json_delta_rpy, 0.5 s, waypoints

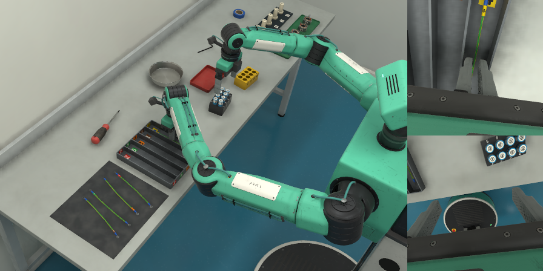R 664 -168 212, 0 0 -100, 0 -100 0, 110. L 752 34 34, 0 0 -100, 1 -100 0, 10. Camera 96 1085 1364, 31 -61 -73, -84 -53 9

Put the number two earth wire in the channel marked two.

{"right": {"position": {"x": -0.5, "y": 0.3, "z": 0.4}, "rotation": {"roll": 0.0, "pitch": -0.1, "yaw": 0.0}}, "left": {"position": {"x": -5.7, "y": 79.8, "z": 40.6}, "rotation": {"roll": 0.1, "pitch": 0.3, "yaw": -2.6}, "grip": 0.22}}
